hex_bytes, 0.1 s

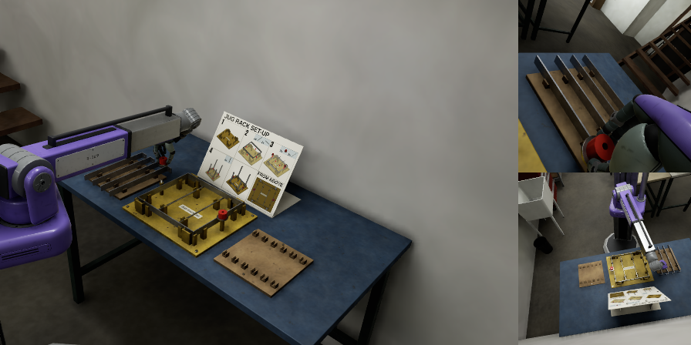R -302 1004 1763, 1 100 0, -95 1 31, 24, tips 15 27 122, 21 68 123, 4 66 123, -13 61 119, -28 63 108. Base. Camera 1105, 4 50 86, 100 -9 0

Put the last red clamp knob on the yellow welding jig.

8877CF7E77FE7EE70EE4C800800800800800800800800800800800800800800800800800800
